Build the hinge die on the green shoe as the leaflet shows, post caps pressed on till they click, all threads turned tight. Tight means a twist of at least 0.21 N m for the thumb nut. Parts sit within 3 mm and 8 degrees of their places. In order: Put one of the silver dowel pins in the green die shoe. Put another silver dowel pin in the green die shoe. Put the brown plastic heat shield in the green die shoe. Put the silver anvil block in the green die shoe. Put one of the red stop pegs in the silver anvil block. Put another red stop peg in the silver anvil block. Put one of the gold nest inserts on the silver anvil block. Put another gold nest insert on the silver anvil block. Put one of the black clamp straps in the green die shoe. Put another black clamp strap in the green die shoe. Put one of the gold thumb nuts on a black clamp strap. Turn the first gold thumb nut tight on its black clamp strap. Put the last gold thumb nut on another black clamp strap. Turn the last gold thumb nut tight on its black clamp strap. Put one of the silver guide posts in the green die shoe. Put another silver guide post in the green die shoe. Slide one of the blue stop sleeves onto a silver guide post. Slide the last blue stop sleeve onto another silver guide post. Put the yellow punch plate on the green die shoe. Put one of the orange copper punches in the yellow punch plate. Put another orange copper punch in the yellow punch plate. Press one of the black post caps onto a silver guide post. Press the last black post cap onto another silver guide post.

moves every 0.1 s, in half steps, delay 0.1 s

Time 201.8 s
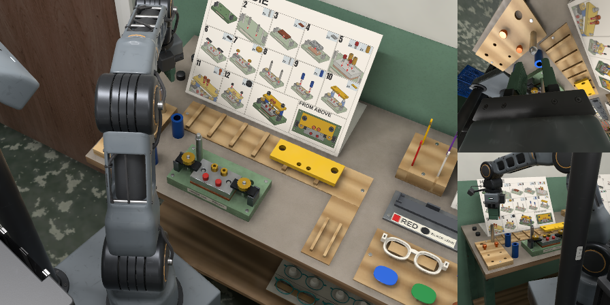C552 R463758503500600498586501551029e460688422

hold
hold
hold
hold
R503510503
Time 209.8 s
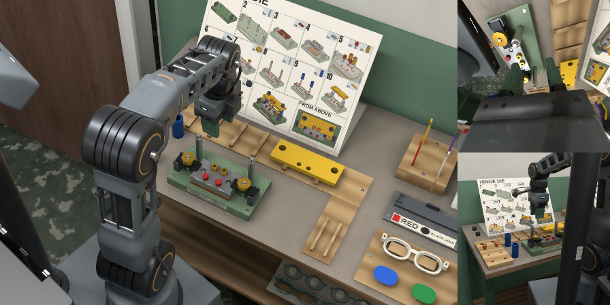C552 R495758469500600499554501584042e461682395

R452514545502466501500
R452516545500466500500
R453520547500466500500
R453526547502466501500
R452532545502466501500
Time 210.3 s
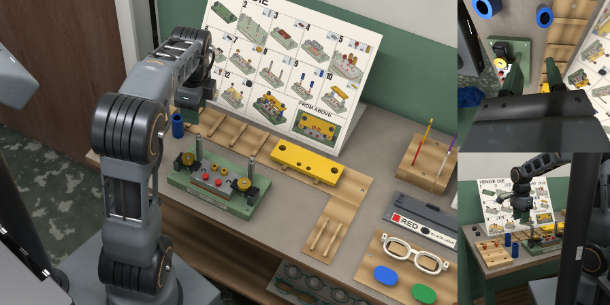C552 R482762482501600499524501597042e462683403

R455536541500468500500
R463540534500474500500
R477540525502482501500
R487534513
R495522503502498501500
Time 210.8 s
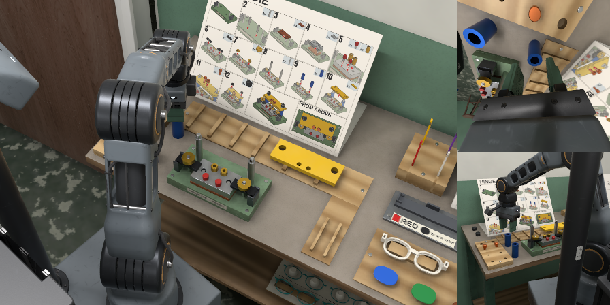C552 R472772491500600499500501600042e462686414

hold
hold
hold
R504510501
R507520501
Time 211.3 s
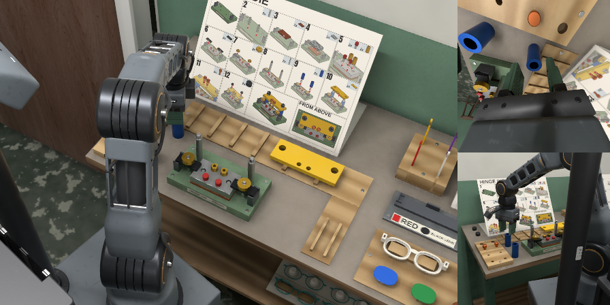C552 R472774491500600500500500600042e462686415

R504528501
R500530500
R500524500
R500512500
R500504500
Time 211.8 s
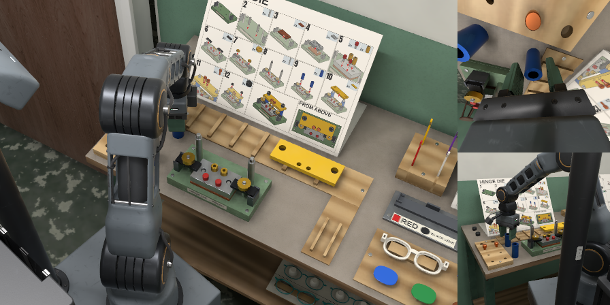C552 R472781491500600500500500600042e463687419

hold
hold
R500498500500500500460
R500498500500500500460
R500500500500500500460
R500500500500500500460
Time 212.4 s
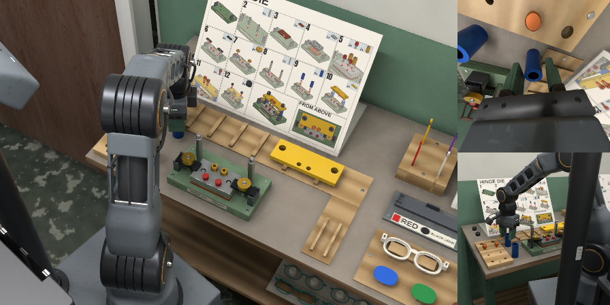C552 R472781491500600500500500600035e463687419

hold
hold
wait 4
R501482498500498500500
R503460497500496500500
R505440491500490500500
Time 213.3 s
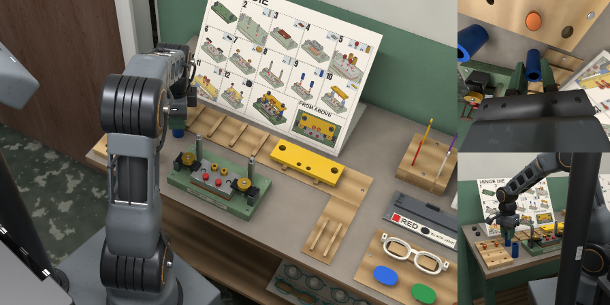C552 R472780491500600500499500600026e463687418

R508430484500480500500
R512432476500472500500
R515440473497466500500
R516452472497464500500
R516460472500464500500
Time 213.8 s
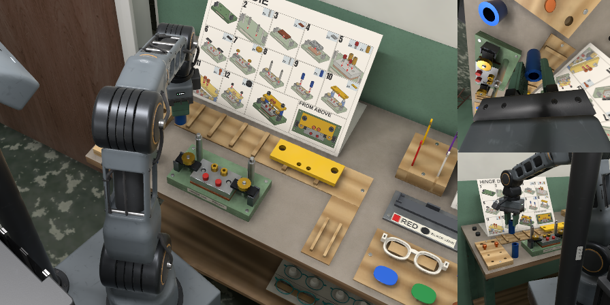C552 R475763486500600500479500598026e462684408

R516466472500464500500
R516470472500464500500
R516474472500464500500
R516478472498464499500
R516482472498464499500
